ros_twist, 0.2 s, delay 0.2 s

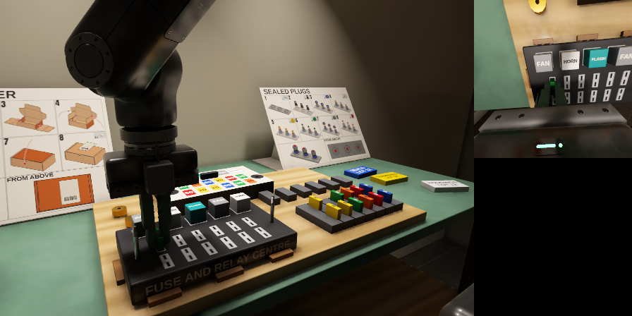R 432 329 69, 0 0 -100, -3 -100 0, 8. Camera 71 415 270, 83 -50 -25, -51 -86 0

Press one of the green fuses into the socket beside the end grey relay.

twist: {linear: {x: 0.000, y: -0.001, z: 0.000}, angular: {x: -0.01, y: -0.03, z: 0.00}}
gripper: {position: 0.020}
